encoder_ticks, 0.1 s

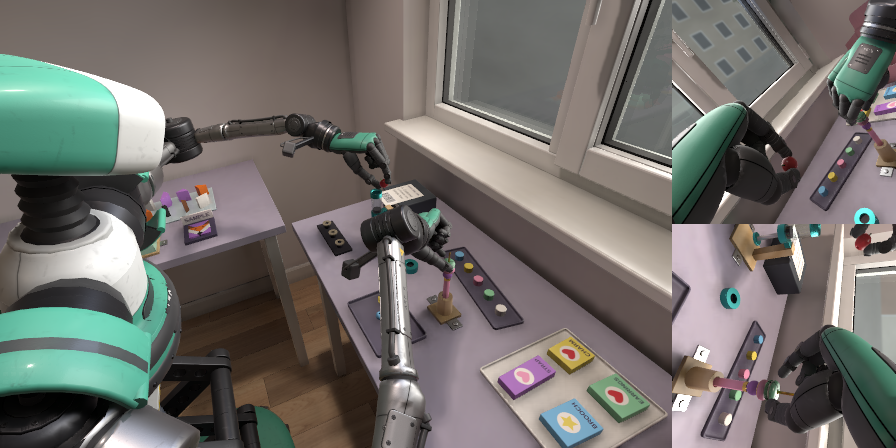R joints 78 36 -63 107 44 -63 -17, 613 -37 147, 61 -21 -77, 33 94 0, 15, tips 15 25 125, 15 67 126, 6 44 74, -10 40 67, -22 39 60. L joints 97 72 -80 110 111 -26 -23, 587 153 231, 37 -42 -83, -55 62 -56, 5, tips 15 -32 124, 16 -59 125, 7 -45 63, -10 -43 56, -22 -42 51. Torso joints 166. Base. Camera 289 -452 603, 24 78 -57, 93 -36 -11
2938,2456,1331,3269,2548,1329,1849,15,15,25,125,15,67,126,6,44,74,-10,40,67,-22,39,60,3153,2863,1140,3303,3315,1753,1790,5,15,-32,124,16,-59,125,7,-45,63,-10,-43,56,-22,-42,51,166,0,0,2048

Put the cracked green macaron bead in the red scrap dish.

2931,2454,1328,3253,2545,1347,1839,9,15,30,125,15,63,126,6,44,75,-10,40,67,-21,38,60,3153,2864,1140,3304,3315,1754,1789,0,16,-46,120,18,-46,120,7,-45,63,-10,-43,56,-21,-42,51,166,0,0,2048
